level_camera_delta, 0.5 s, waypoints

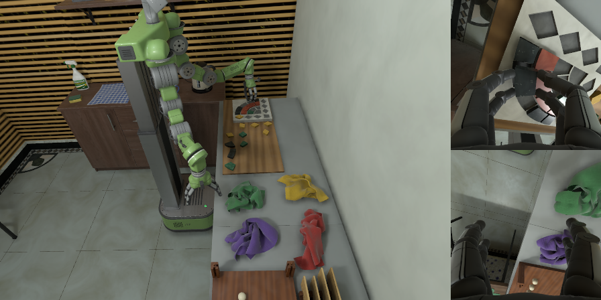R -158 949 741, 0 100 0, 96 0 28, 126, tips 18 -74 147, 18 74 147, -18 74 147, -18 -74 147. L 124 1060 1714, 6 98 -18, 42 -19 -89, 32, tips 18 24 146, 18 -24 146, -18 -24 146, -18 24 146. Base. Camera 1129, -4 68 74, 100 6 0

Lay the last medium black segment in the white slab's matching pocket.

R500501499500500500500i500500500m500500500r500500500 L500502506501504499485t500492498i500513496m500512496r500487496 B500500500
